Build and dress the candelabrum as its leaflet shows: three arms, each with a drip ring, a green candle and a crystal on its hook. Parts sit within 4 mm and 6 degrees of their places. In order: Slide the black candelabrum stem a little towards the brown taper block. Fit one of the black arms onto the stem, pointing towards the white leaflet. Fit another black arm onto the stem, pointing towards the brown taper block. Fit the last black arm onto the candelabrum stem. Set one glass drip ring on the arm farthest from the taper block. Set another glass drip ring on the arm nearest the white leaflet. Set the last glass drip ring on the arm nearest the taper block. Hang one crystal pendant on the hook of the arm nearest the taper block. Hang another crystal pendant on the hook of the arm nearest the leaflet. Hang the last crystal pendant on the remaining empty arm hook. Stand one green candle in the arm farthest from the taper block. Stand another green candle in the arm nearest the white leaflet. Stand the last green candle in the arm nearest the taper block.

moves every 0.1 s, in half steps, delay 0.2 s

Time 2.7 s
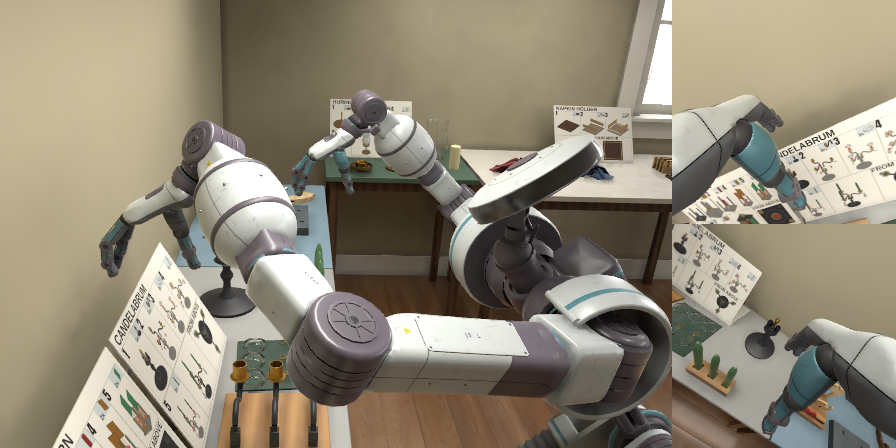C522 R492634660499600500401499483119t521486652i530630654m506630655e597657691 L417624514500600500599500517119t522514652i530370654m506370654e502611427

hold
L511500501
L526500504
L553500509
L581500513
L601500515e512498471
L608498517e520470471
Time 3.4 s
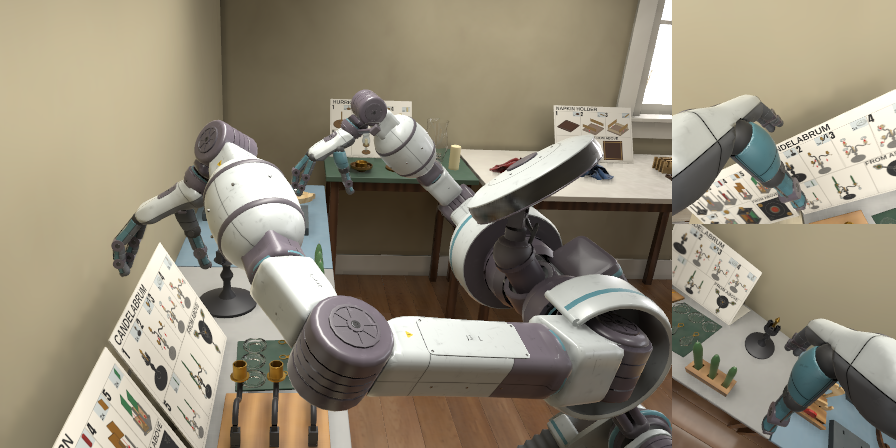C522 R492634660499600500401499483119t521486652i530630654m506630655e597657691 L426624515499600500599500517119t522514652i530370654m506370654e503612424

L593498515e525454471
L568502510e516468485
L536498508
L513502502
hold
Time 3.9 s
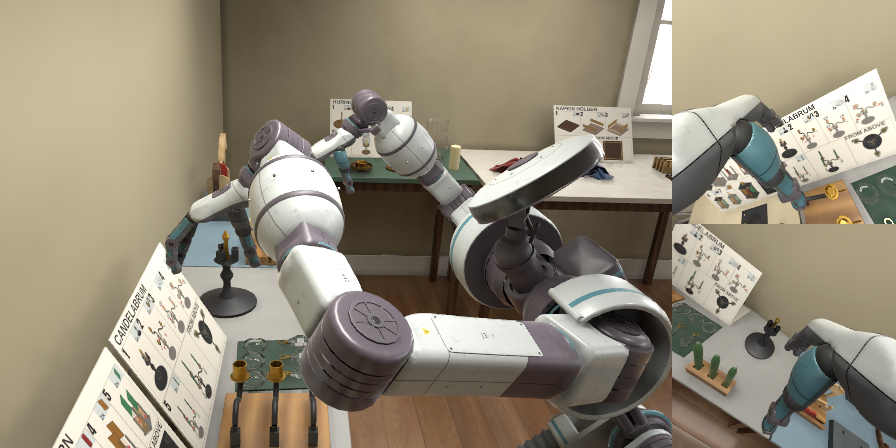C522 R493634660499600500401499483119t521486652i530630654m506630655e597657691 L446624519499600500599501517119t522514652i530370654m506370654e507606418

hold
hold
hold
hold
R500498500 L500496500
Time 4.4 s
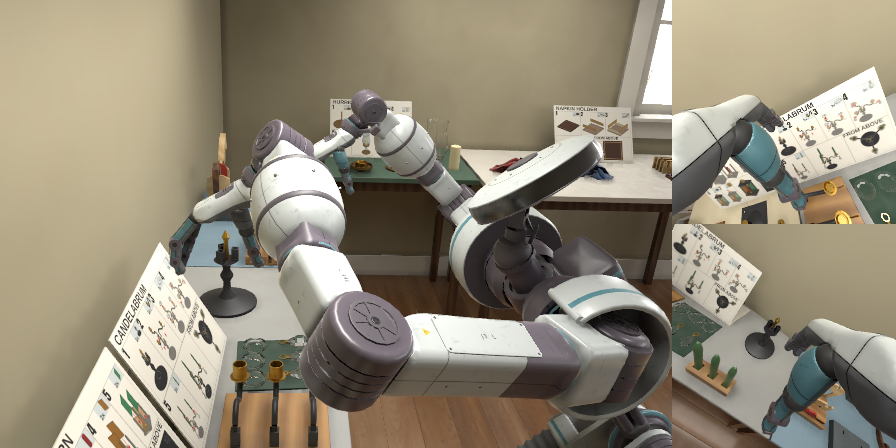C522 R492634660499600500401499483119t521486652i530630654m506630655e597657691 L446624519500600500599500517119t522514652i530370654m506370654e507606419

R500490500e491500499 L502488499e494510506
R502478499e487494498 L503476501e491514511
R500468500e485484498 L501468502e491506513
R500462500500500500500e487476500 L500462500e493494513
R500450500e483468499 L502450499e496486514
R502442499e481462500 L502440499e496478516
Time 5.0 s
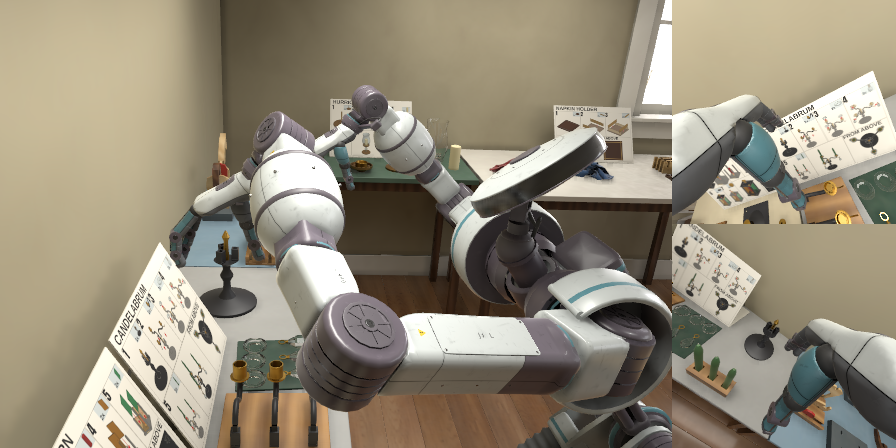C522 R492628660499600499401499483119t521486652i530630654m506630655e594654691 L446618519500600500599500517119t522514652i530370654m506370654e506607421

R502442499e484458501 L500440500e496474516
R500452500e490462501 L498452501e500476513
R498460501e494466500 L500462500499500503500e500478508
R498460501e496466499 L500460500e502474508
R500454500e496462499 L500454500e502468508
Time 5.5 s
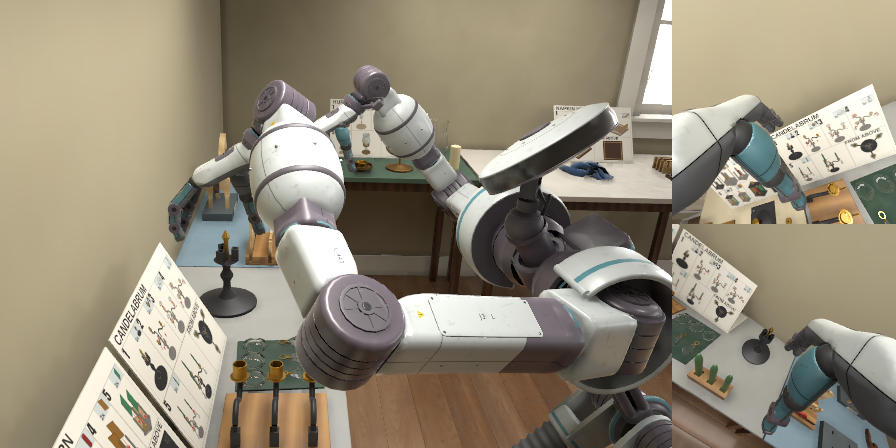C522 R493616660499600499401499483119t521486652i530630654m506630655e590644691 L447605519500600500599500517119t522514652i530370654m506370654e505601424

R502448499501500502500e494458500 L501448502e501464510
R500454500e496462499 L501456502e502468508
R500452500e494460500 L500452500e503466510
R500456500e496460499 L499454498e502468508
R500456500e496458499 L500454500e504466507
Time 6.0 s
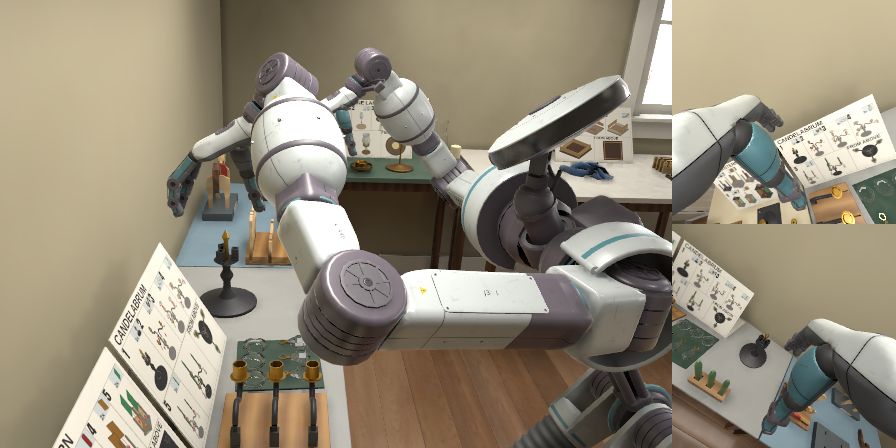C522 R493604660498600500401498483119t521486652i530630654m506630655e589634691 L447594519499600500599501517119t522514652i530370654m506370654e506592426

R500456500e497460499 L502456499e504466507
R502448499e496454499 L503448501e505460509
R502448499e497454499 L503448501e507460508
R500450500e497454499 L501448502e507460510
R500452500e500454500 L500450500e509460508
